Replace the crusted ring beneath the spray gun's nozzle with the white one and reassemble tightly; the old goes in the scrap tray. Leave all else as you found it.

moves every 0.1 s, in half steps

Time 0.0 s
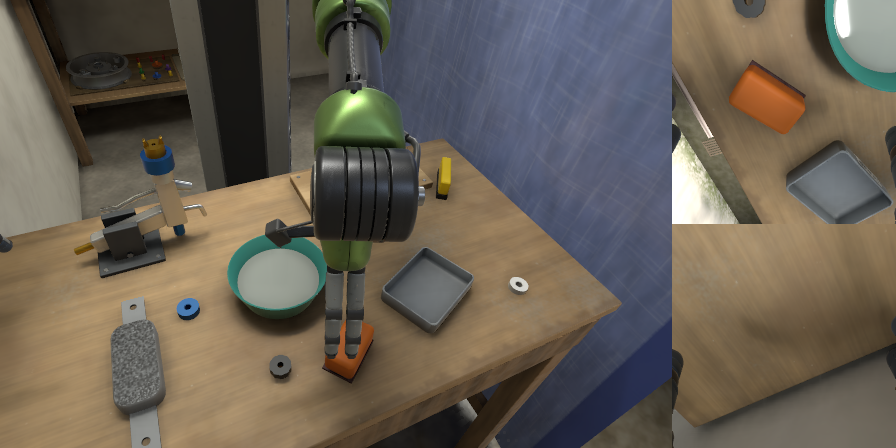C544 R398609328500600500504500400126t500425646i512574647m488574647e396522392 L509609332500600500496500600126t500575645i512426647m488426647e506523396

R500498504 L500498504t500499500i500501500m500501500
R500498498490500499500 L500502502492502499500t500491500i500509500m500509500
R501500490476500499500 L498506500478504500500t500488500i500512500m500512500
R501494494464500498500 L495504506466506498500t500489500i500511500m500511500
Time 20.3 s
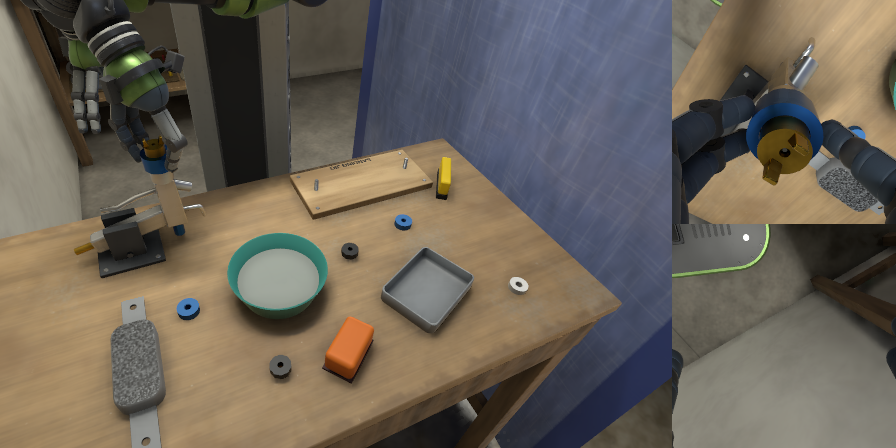C544 R394613439501598482503482402126t500425646i512574647m488574647e391531514 L440595381500600500582500442039t500530645i512473647m488474646e489547448

L504500502500616500500t500503500i500496500m500496500
L504500502500628500500t500505500i500494500m500494500
L502498500498632502500t500504501m500495500
L502498500498632502500t500497501i500505500m500504500
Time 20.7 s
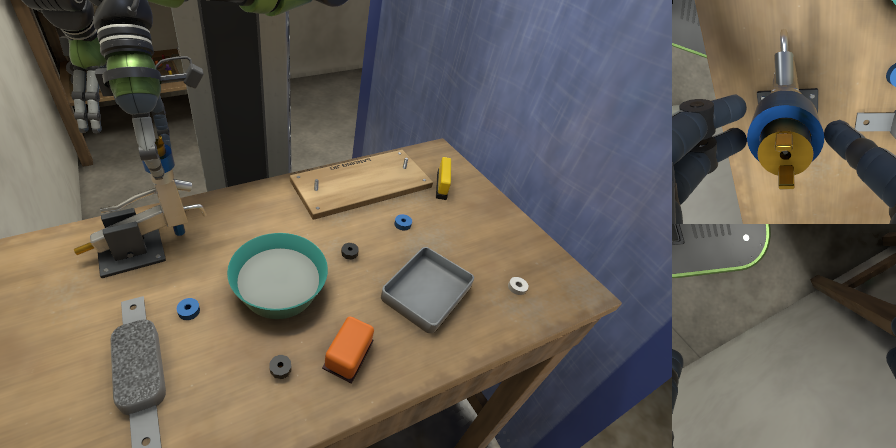C544 R394613439500598482503482402126t500425646i512574647m488574647e391531514 L440596381500600501519501402049t500535645i512468647m488469646e498549456

L502498500498630502500t500496501i500505500m500505500
L502498500498624502500t500495500i500505500
L500498498498588502500t500495500i500505500m500505500
L500498498498546502500t500500499i500505500
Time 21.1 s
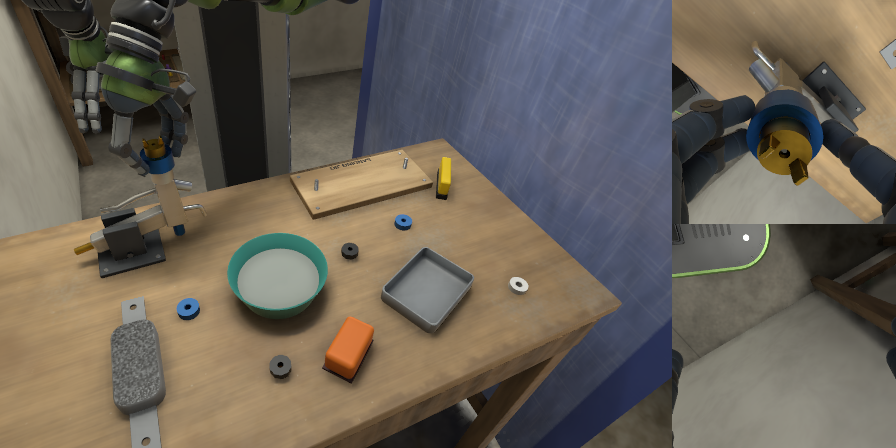C544 R394613439500598482503482402126t500425646i512574647m488574647e391531514 L440595381500600501458501409039t500530646i512474647m488474646e504550461

Lt500499500i500501500m500500501
L502500500500496500500t500487497i500510497m500509498
L502500500500456500500t500475491i500519493m500518493
L502500500500414500500t500467486i500526490m500525490
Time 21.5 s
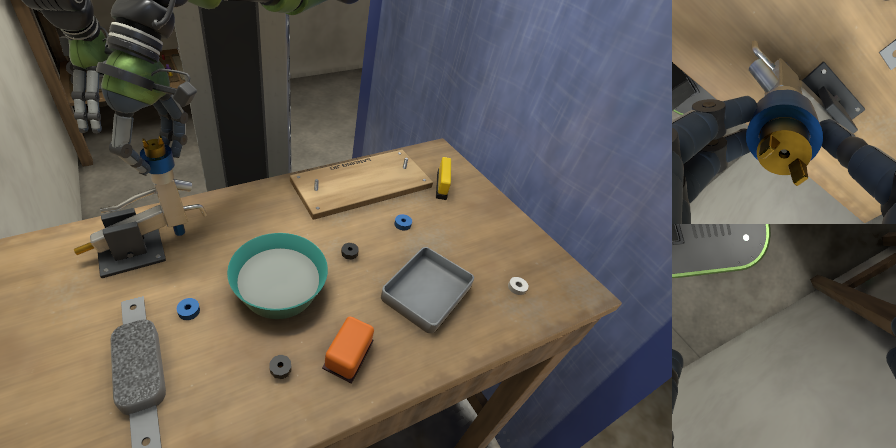C544 R394613439500598482503482402126t500425646i512574647m488574647e391531514 L440595381500600501465501406035t500528645i512475646m488476646e504550461

L502500502500384500500
L502498502498372500500i500526491m500525491
L502498502498368500500
L502498502498366498500
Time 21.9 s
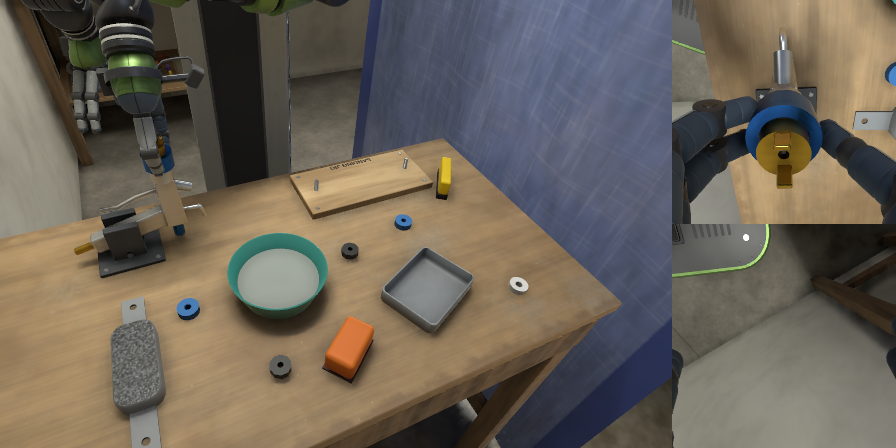C544 R394613439500598482503482402126t500425646i512574647m488574647e391531514 L440595381499600500539501408035t500528645i512476646m488476646e498549456

L500498500500368498500
L500498500500376498500t500476491i500520493m500519493
L500498500500412498500t500492498i500507498m500507498
L502498502500460498500t500501500i500499500m500499500
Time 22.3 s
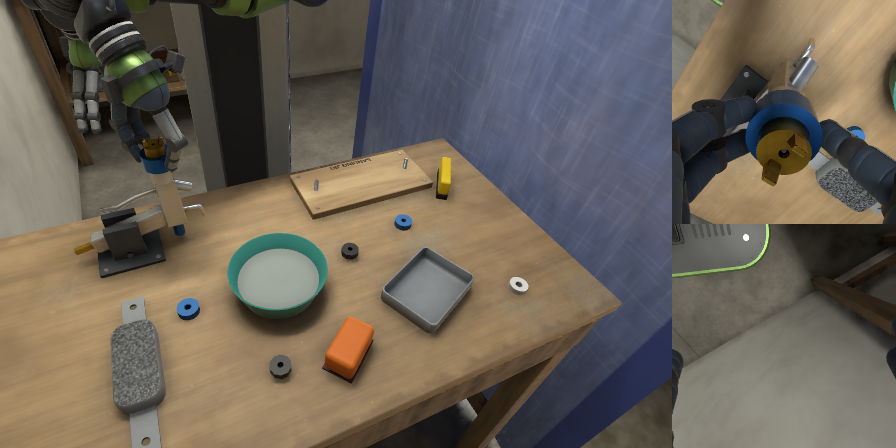C544 R394613439500598482503482402126t500425646i512574647m488574647e391531514 L440595381500600500587500451036t500529645i512475646m488475646e489547448

L502498502500528500500t500502500i500498500m500498500
L502500502500582500500t500503500i500497500m500497500
L502500502500616500500t500503500i500497500m500496500
L502498502500628500500t500505500i500494500m500494500
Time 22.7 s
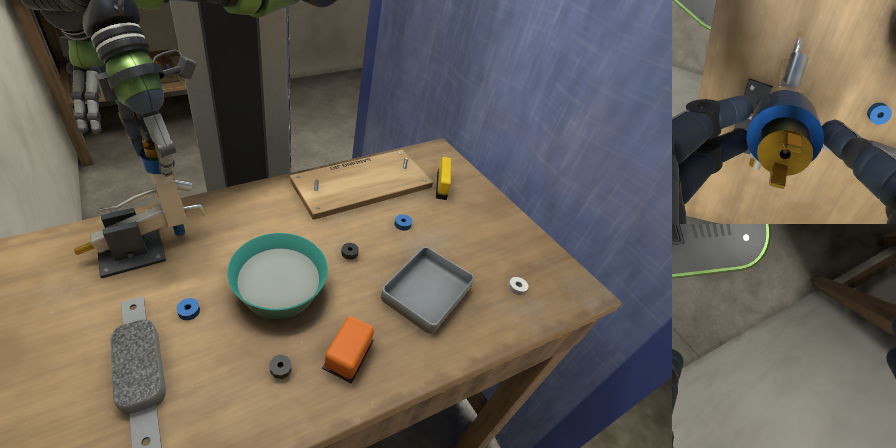C544 R394613439501598482503482402126t500425646i512574647m488574647e391531514 L440595381500600501556501417044t500532645i512471647m488471646e493548452

L502498500498630502500
L502498500498632502500t500496501i500505500m500504500
L502500500498632502500t500496501i500505500m500504500
L502498500498624502500t500496500i500505500m500505500
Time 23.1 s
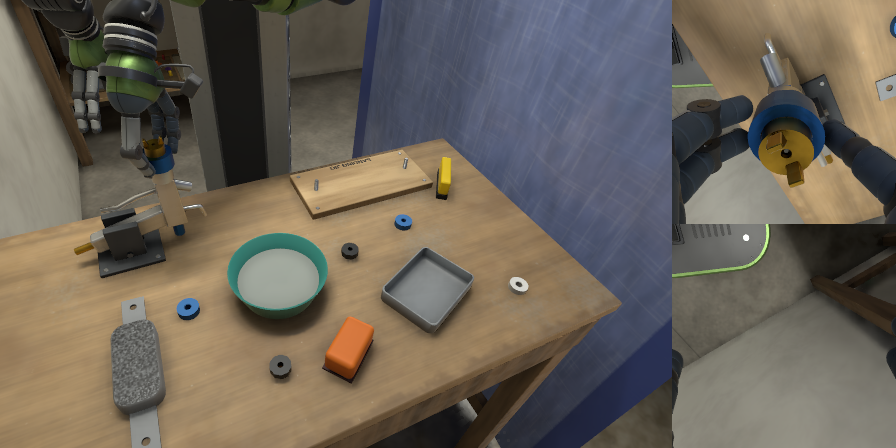C544 R394613439500598482503482402126t500425646i512574647m488574647e391531514 L440595381501600501489501401043t500532646i512472647m488472646e502549459

L502498498498586502500t500501500i500505500m500504500
L500498498498544502500t500501500i500505500m500504500
Li500501500m500504500
Lt500493499i500505499m500504499
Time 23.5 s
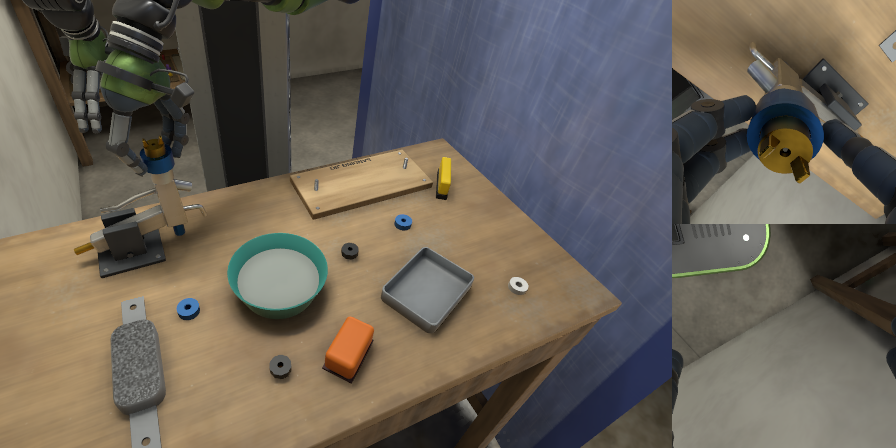C544 R394613439500598482503482402126t500425646i512574647m488574647e391531514 L440595381500600500453500412040t500532646i512474647m488475647e504550462

Lt500480494i500515495m500513496
L502500498500492500500t500470488i500524491m500522492
L502500500500456500500t500469487i500526490m500524491
L502498500500414500500i500527490m500525491
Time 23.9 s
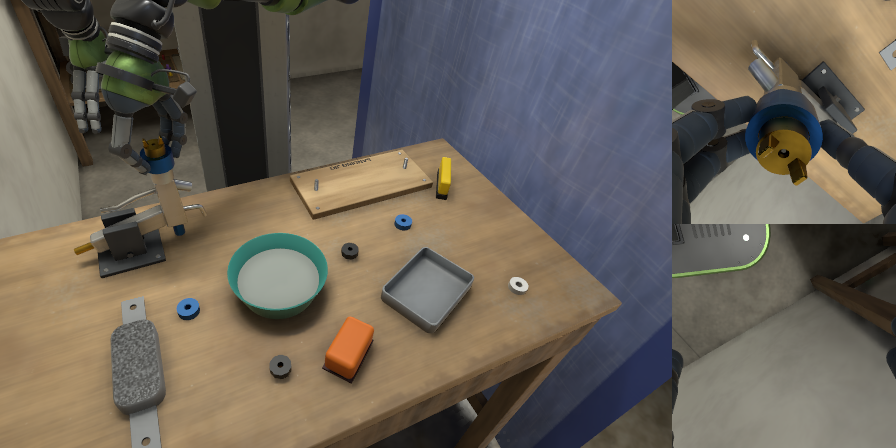C544 R394613439500598482503482402126t500425646i512574647m488574647e391531514 L440595381500600501466501406035t500528644i512475646m488476646e504550461

L502498502500384500500
L502498500498372500500t500473489i500524491m500522492
L502498500498370500500t500470488i500526490m500525491
L502498500498368498500t500473489i500524491m500522492
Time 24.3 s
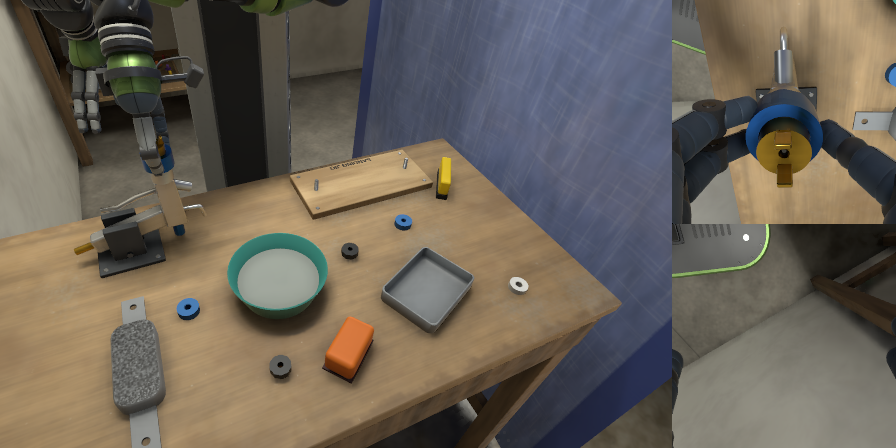C544 R394613439500598482503482402126t500425646i512574647m488574647e391531514 L440595381499600501539501408034t500528644i512476646m488476646e498549456

L502498500500368498500t500478493i500520494m500518494
L502498502500376498500t500484495i500515496m500513496
L502498502498412498500t500494499i500505499m500505499
L502498502498460498500t500501500i500499500m500499500
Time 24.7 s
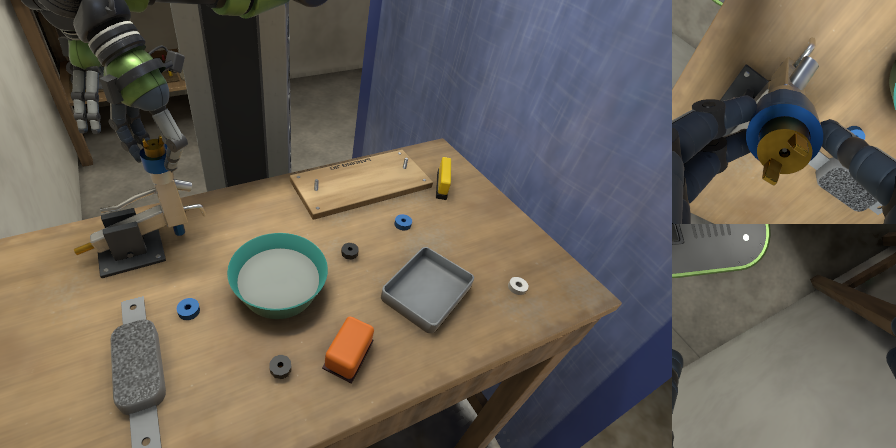C544 R394613439501598482503482402126t500425646i512574647m488574647e391531514 L440595381500600500585500448036t500529644i512475647m488476646e489547448

L502498502500528500500t500502500i500498500m500498500
L502500502502582500500t500503500i500497500m500497500
L504500502500616500500t500503500i500497500m500496500
L504498502500628500500t500504500i500494500m500494500
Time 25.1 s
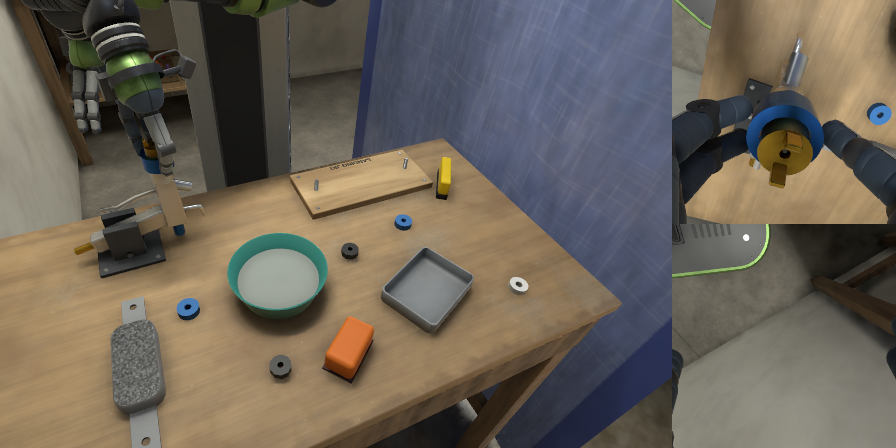C544 R394613439501598482503482402126t500425646i512574647m488574647e391531514 L440595381500600501556501417044t500532645i512471647m488472646e493548452

L502498500498632502500t500502500
L502498500498632502500t500496501i500505500m500504500
L502498500498632502500t500496501i500505500m500504500
L502498500498624502500t500496501i500505500m500504501
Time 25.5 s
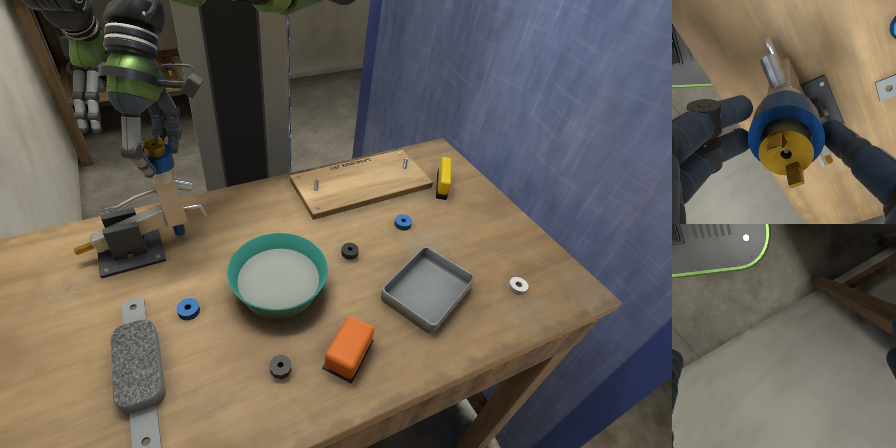C544 R394613439500598482503482402126t500425646i512574647m488574647e391531514 L440595381501600501480501402042t500531646i512473647m488472646e502549459

L500498498498586502500t500501500i500505500m500504500
L500498498498546502500i500505500m500505500
Li500501500m500505500
L502500500500496500500t500493499i500505499m500505499
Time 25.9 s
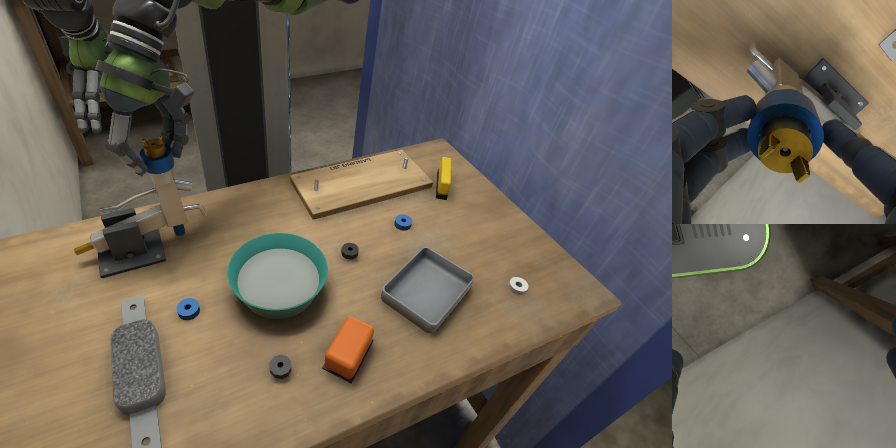C544 R394613439500598482503482402126t500425646i512574647m488574647e391531514 L440595381500600500452500412040t500532645i512474647m488475647e504550462

L502500500500454500500t500479494i500515495m500514495
L502500500500412500500t500469488i500524491m500522491
L500500500500384500500t500475491i500520493m500519493
L500498500498372500500i500518494m500518494
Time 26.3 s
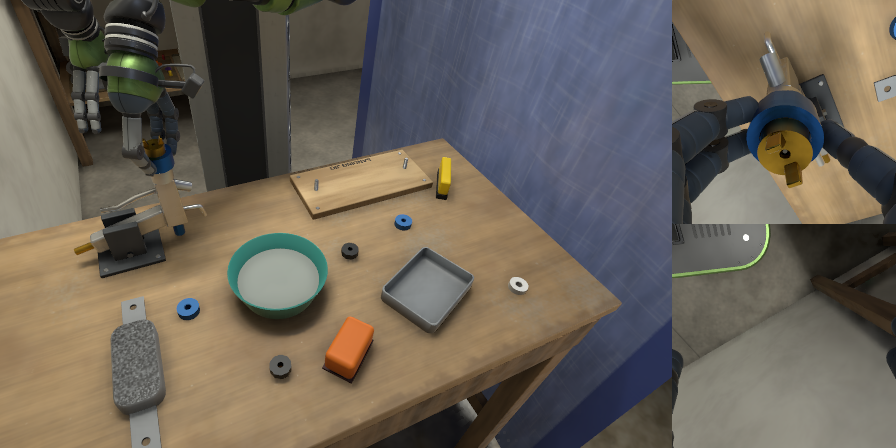C544 R394613439500598482503482402126t500425646i512574647m488574647e391531514 L440595381500600501501501400035t500528645i512476646m488477646e502550460

L500498500498370498500t500474490i500521493m500520493
L502498500498368498500t500478492i500517494m500517494
L502498500500368500500
L502498500500376500500t500484495i500513496m500513496
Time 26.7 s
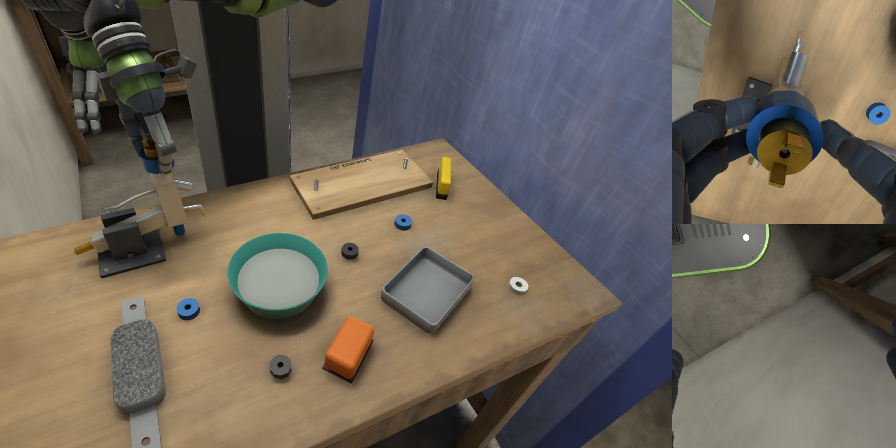C544 R394613439500598482503482402126t500425646i512574647m488574647e391531514 L440595381499600500572501430035t500528644i512476646m488476646e493548452

L502498500500412498500t500494499i500505499m500505499
L502498500500460498500t500501500i500499500m500499500
L502498500500528498500t500502500i500498500m500499500
L502498502500582500500t500503500i500498500m500498500
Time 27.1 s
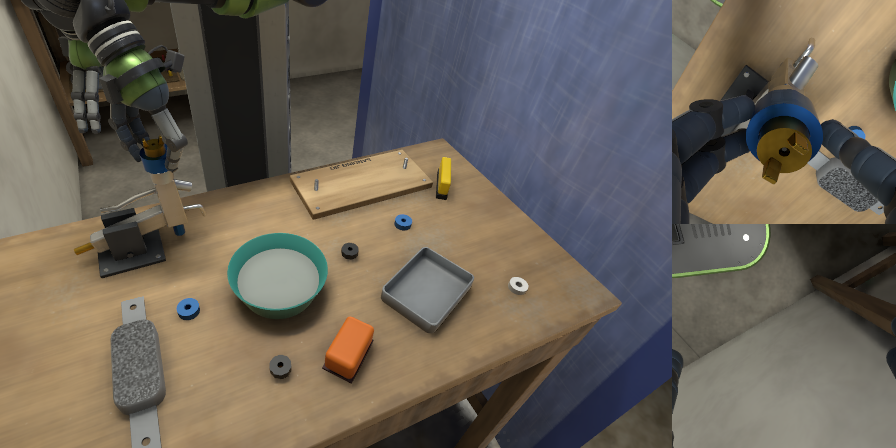C544 R394613439501598482503482402126t500425646i512574647m488574647e391531514 L440595381500600501582500442040t500531645i512473647m488474646e489547448

L502500502500616500500t500504500i500497500m500497500
L504500502500628500500t500505500i500493500m500492500
L502498500498632502500t500502501i500494500m500494500
L502498500498632502500t500496501i500505500m500505500
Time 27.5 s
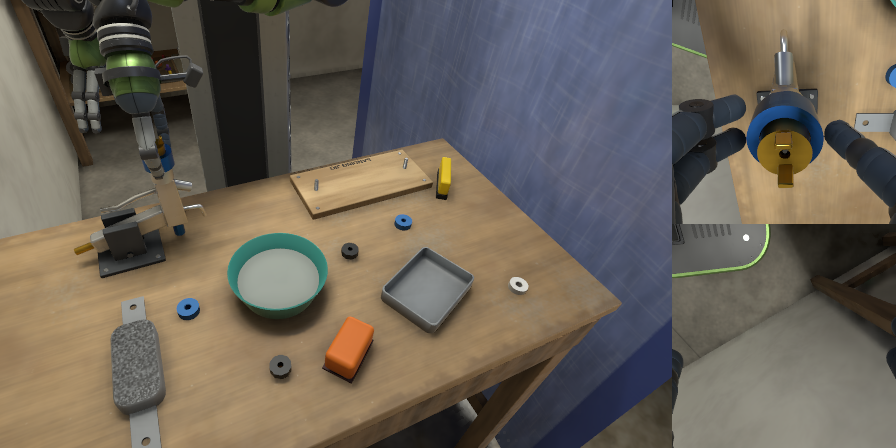C544 R394613439500598482503482402126t500425646i512574647m488574647e391531514 L440595381501600502519501402049t500534645i512468647m488468647e497549456

L502498500498632502500t500496501i500505500m500505500
L502498500498624502500t500495500i500505500m500505500
L500498498498586504500t500499500i500505500m500505500
L500498498498544502500i500505500m500505500
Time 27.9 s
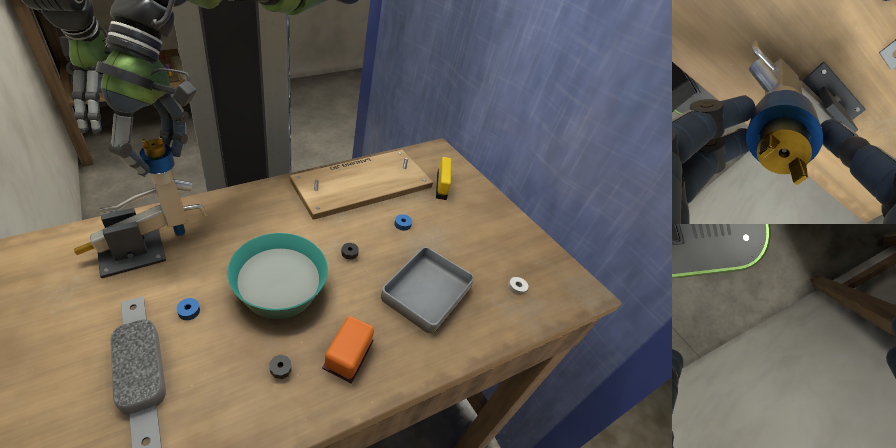C544 R394613439500598482503482402126t500425646i512574647m488574647e391531514 L440595381500600501456501410039t500531646i512474647m488475647e503550461

Li500502500m500501500
L500498500498504500500t500487496i500509497m500509497
Lt500475491i500518494m500518494
Lt500467486i500526490m500525490
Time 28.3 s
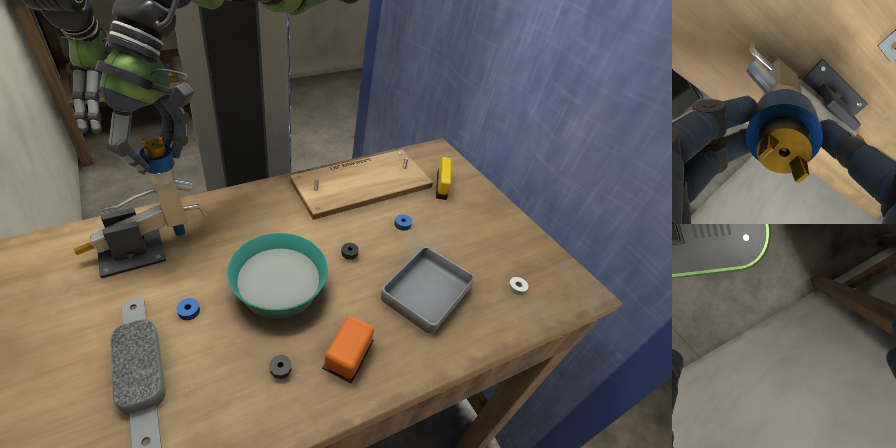C544 R394613439500598482503482402126t500425646i512574647m488574647e391531514 L440595381500600500453500412035t500527644i512475647m488476646e504550462

L502498500500492500500t500469487
L502498502500456500500i500527490m500526490
L502498502500414500500
L502498502500384500500i500526490
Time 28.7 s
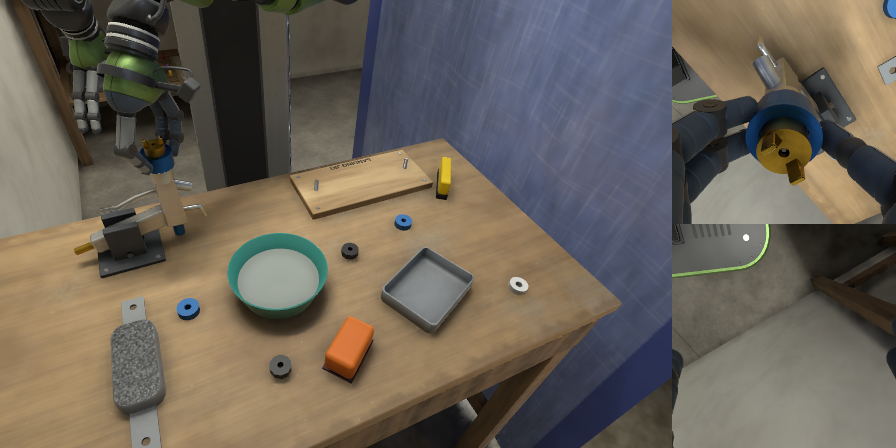C544 R394613439500598482503482402126t500425646i512574647m488574647e391531514 L440595381500600501482501402034t500527644i512476646m488476646e503550461

L502498500500372500500
L502498500498368500500
L502498502498368498500
L502498502498368498500
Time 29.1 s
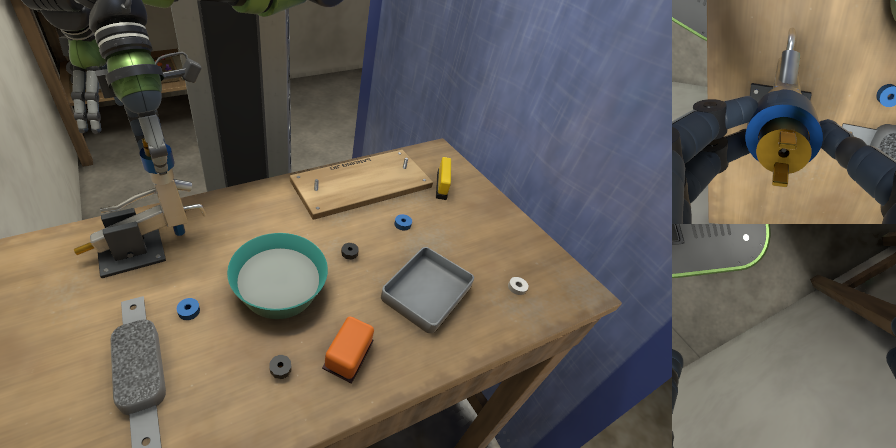C544 R394613439500598482503482402126t500425646i512574647m488574647e391531514 L440595381499600501548501412034t500527644i512476646m488476646e495549454

L502498502500376498500t500476491i500520493m500519493
L502498500500412498500t500492498i500507498m500507498
L502498502500462498500t500501500i500499500m500499500
L502498502500528500500t500502500i500498500m500498500
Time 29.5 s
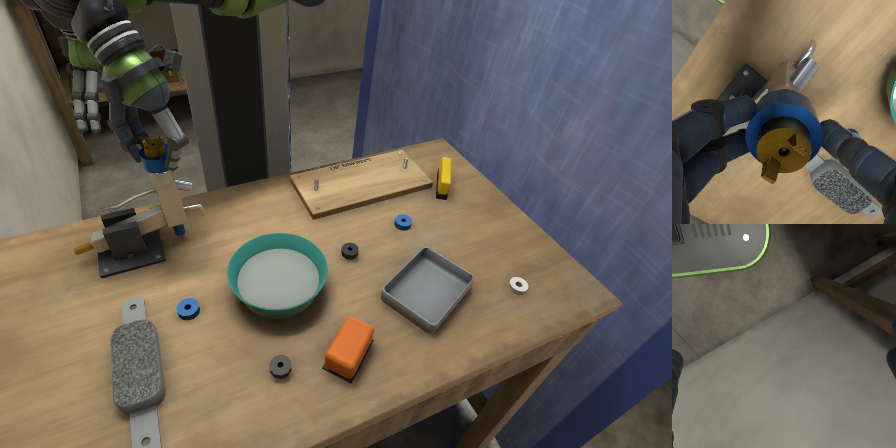C544 R394613439501598482503482402126t500425646i512574647m488574647e391531514 L440595381500600500587500451038t500529645i512474647m488475646e488547447

L502498502500582500500t500503500i500497500m500497500
L502500502500616500500t500503500i500497500m500496500
L502500502498628500500t500505500i500494500m500493500
L502498500498630502500t500504501
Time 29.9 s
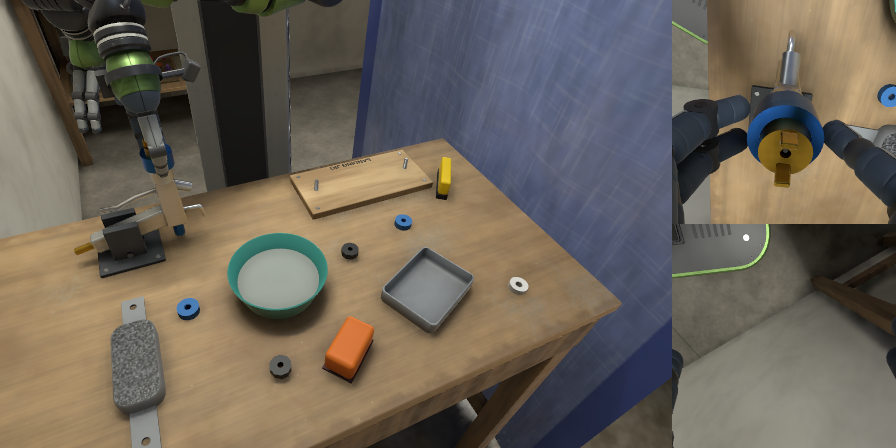C544 R394613439501598482503482402126t500425646i512574647m488574647e391531514 L440595381501600501538501408047t500534645i512469647m488469646e495549454

L502498500498632502500t500497501i500505500m500505500
L502498500500632502500i500505500m500505500
L502498500498624502500t500495500i500505500
L502498498498586502500t500500499i500505500m500505500
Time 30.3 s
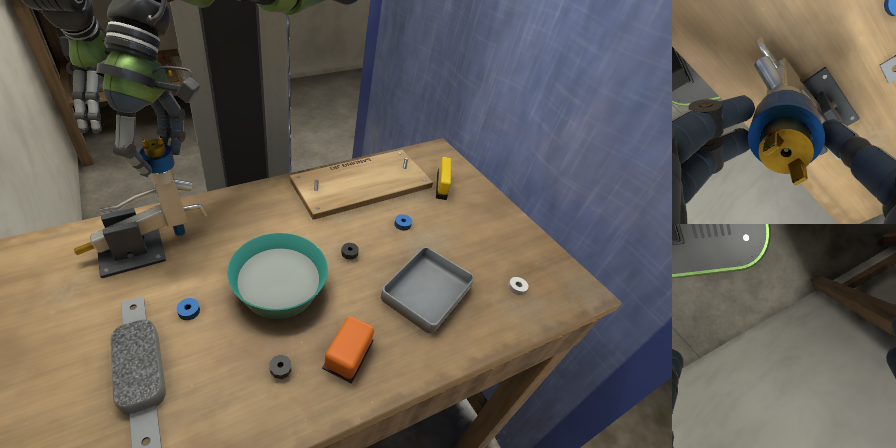C544 R394613439500598482503482402126t500425646i512574647m488574647e391531514 L440595381501600501464501407041t500531646i512474647m488473646e503550460

L500498498498546502500t500501500i500505500
Lt500501500i500501500m500505500
L500500500500496500500t500488497i500509497m500508498
L502500500500456500500t500475492i500518493m500517494
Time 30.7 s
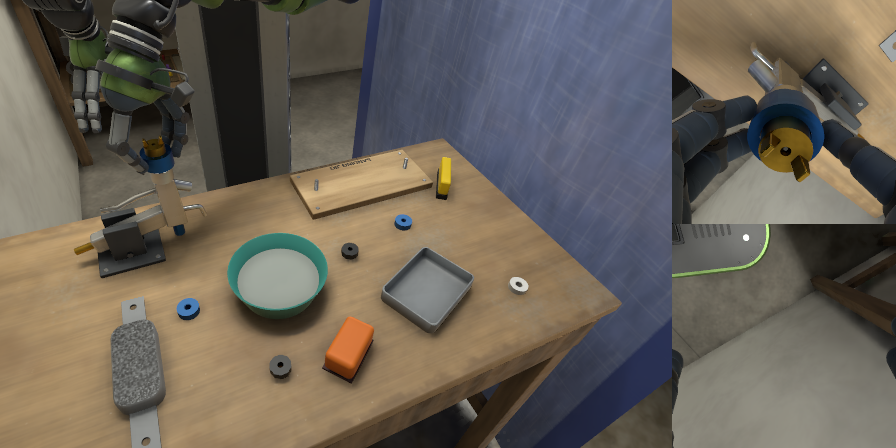C544 R394613439500598482503482402126t500425646i512574647m488574647e391531514 L440595381500600500455501411036t500529645i512476646m488476646e504550462

L502500500500412500500t500468486i500526490m500524490
L502500500500382500500t500469487
L502498500498372500500m500524491
L502498500498368498500i500525491
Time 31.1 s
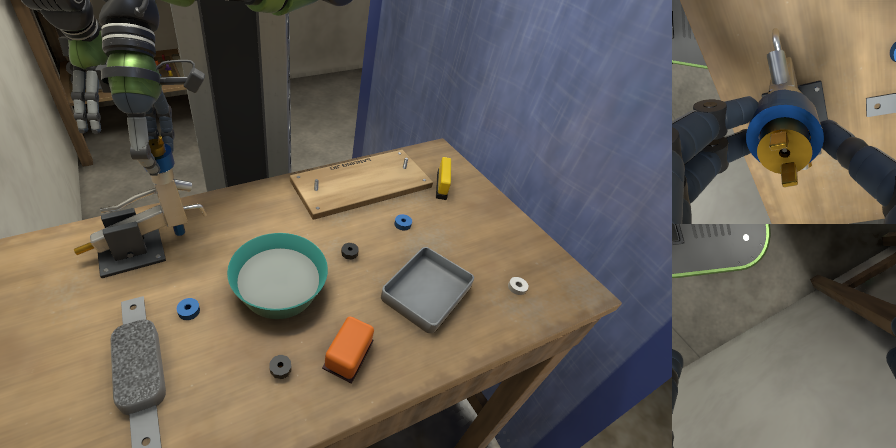C544 R394613439500598482503482402126t500425646i512574647m488574647e391531514 L440595381499600501520501402034t500528644i512476646m488477646e500549458

L502498500498368498500
L502498500498368498500
L502498500498376500500t500477492i500519494m500519494
L502498500500412498500t500492498i500507498m500507498
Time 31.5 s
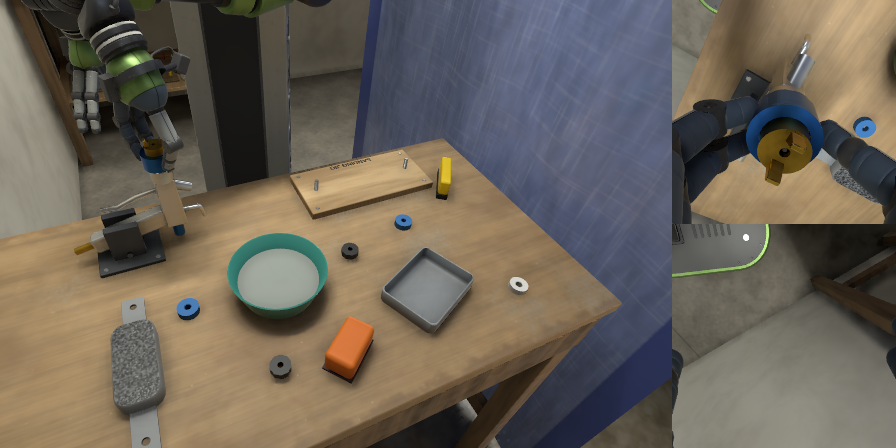C544 R394613439501598482503482402126t500425646i512574647m488574647e391531514 L440595381499600500583500444034t500528644i512476646m488476646e491548450

L502498500500460498500t500501500i500499500m500499500
L502498502500528500500t500502500i500498500m500498500
L502498502500582500500t500503500i500498500m500497500
L502500502500616500500t500504500i500497500m500497500
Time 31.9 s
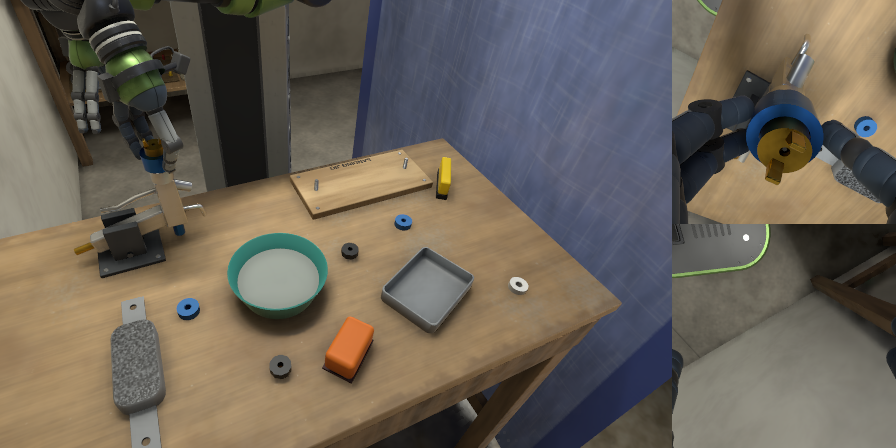C544 R394613439501598482503482402126t500425646i512574647m488574647e391531514 L440595381500600501571501429041t500531644i512473646m488473646e491548450

L502498502500628500500i500497500m500497500
L502498500498632500500i500495500m500495500
L502498500498632502500t500497501i500504500m500504500
L502500500498632502500i500505500m500504500
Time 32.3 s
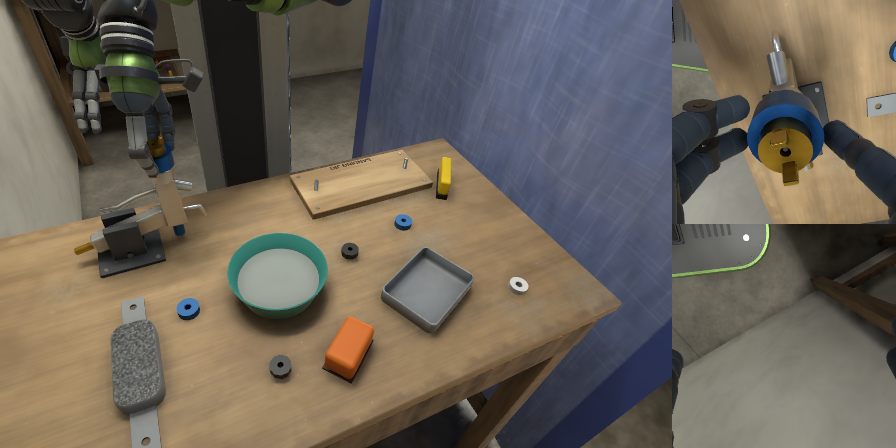C544 R394613439500598482503482402126t500425646i512574647m488574647e391531514 L440595381501600501509501400045t500533644i512470646m488471646e500549458

L502498500498624502500
L502498498498586502500t500501500i500505500m500504500
L500498498498544502500t500501500i500505500m500504500
Lt500495499i500504499
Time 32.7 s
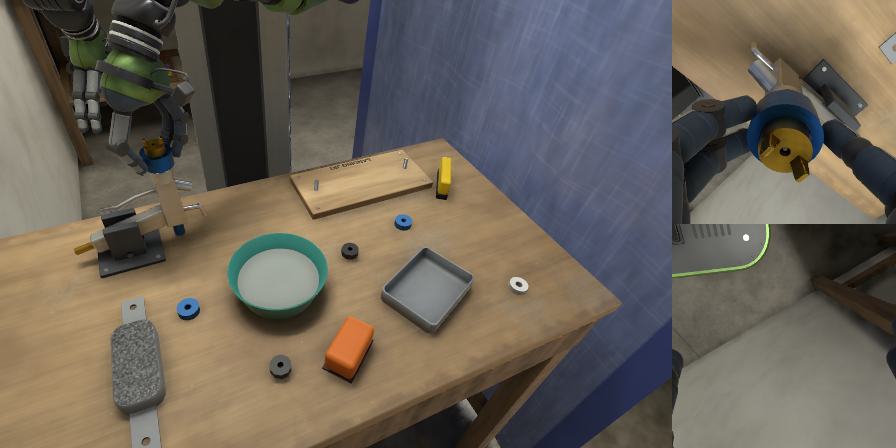C544 R394613439500598482503482402126t500425646i512574647m488574647e391531514 L440595381500600500454501411040t500532645i512475647m488475647e504550461

Lt500482495i500513496m500512496
Lt500471489i500522492m500521492
L502500498500492500500t500469487i500525490m500524490
L502498500500456500500t500472489i500525491m500524491
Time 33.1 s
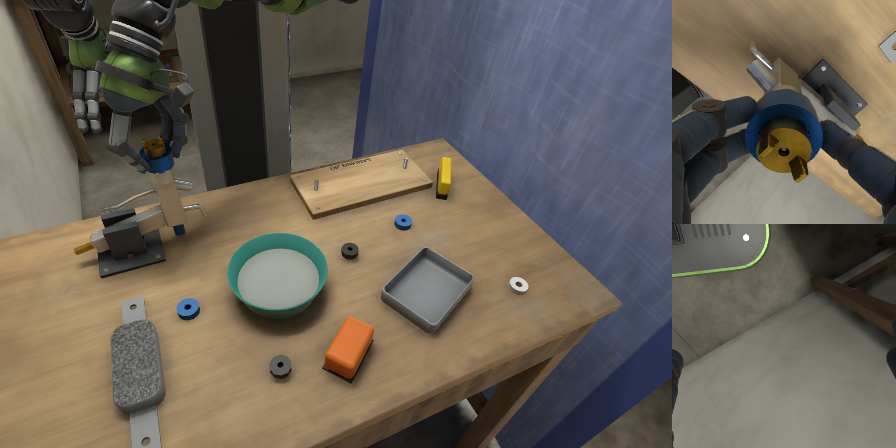C544 R394613439500598482503482402126t500425646i512574647m488574647e391531514 L440595381500600500455500410034t500527644i512476646m488476646e504550462

L502498500500414500500t500478493i500521493m500520494
L502498500500384500500t500475491i500523492m500522492
L502498500498372500500t500477493i500520494m500519494
L502498500498368500500t500479493i500519494m500518494
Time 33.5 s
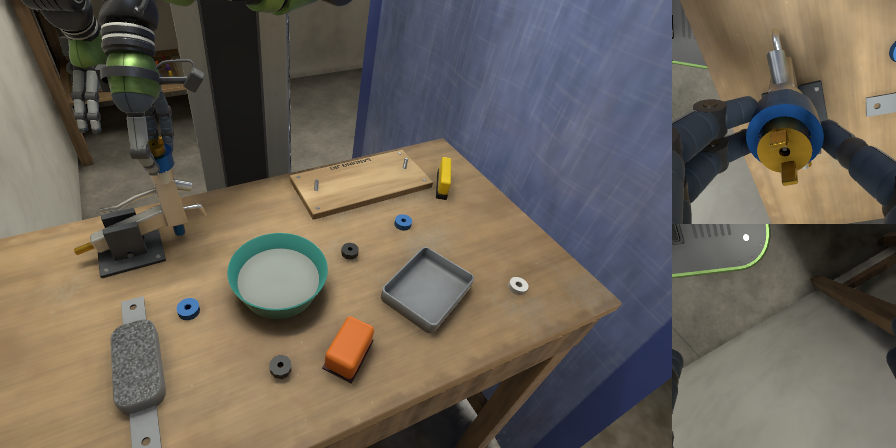C544 R394613439500598482503482402126t500425646i512574647m488574647e391531514 L440595381500600501511501401034t500528644i512476646m488476646e500549458

L502498500498368498500
L502500500500368498500
L502498500500376498500t500484496i500514496m500514496
L502498500500412498500t500494499i500505499m500505499
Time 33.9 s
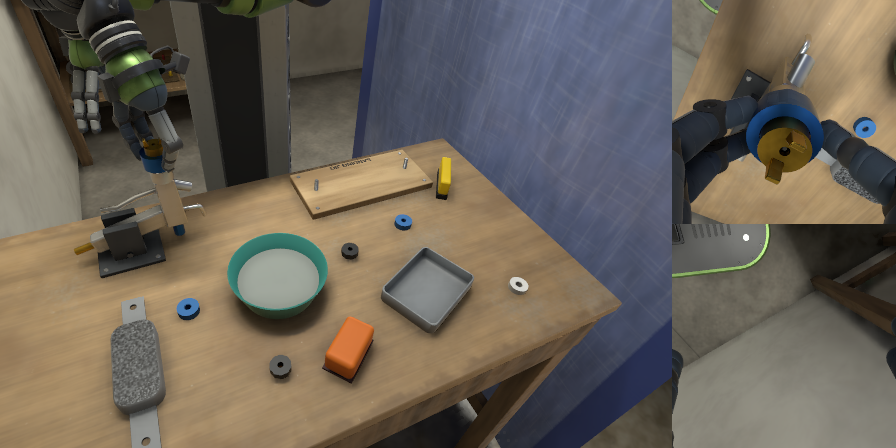C544 R394613439500598482503482402126t500425646i512574647m488574647e391531514 L440595381499600500583501444035t500528644i512476647m488476646e490548449

L502498502500462498500t500501500i500499500m500499500
L502500502500528500500t500502500i500498500m500498500
L504500502500582500500t500503500i500497500m500497500
L504500502500616500500t500504500i500496500m500496500
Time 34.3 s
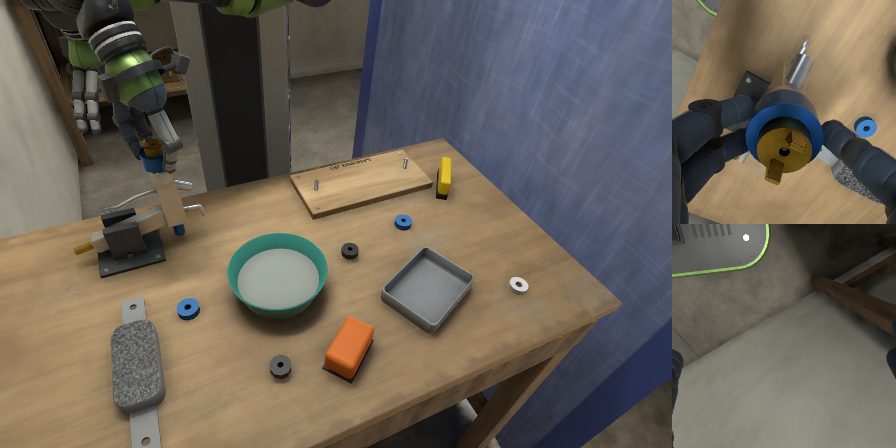C544 R394613439501598482503482402126t500425646i512574647m488574647e391531514 L440595381500600501571501429041t500531645i512472647m488473647e490548449

L502498502500628500500t500505501i500494500m500493500
L502498500498632502500t500503501
L502498500498632502500t500496501i500505500m500505500
L502498500498630502500t500495500i500505500m500505500
